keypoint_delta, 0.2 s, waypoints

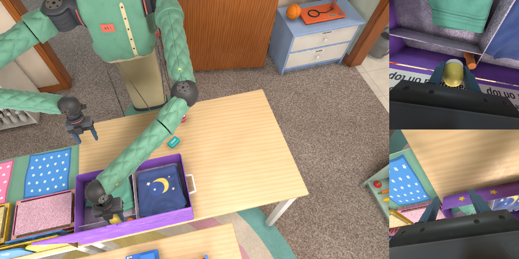R -567 1096 627, 5 97 -24, 98 0 19, 69. L -394 1148 268, 5 97 -24, 98 0 20, 43. Base. Camera 2048, -5 85 52, 100 5 0

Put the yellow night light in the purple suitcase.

L495504493494500497508500499 B500500500
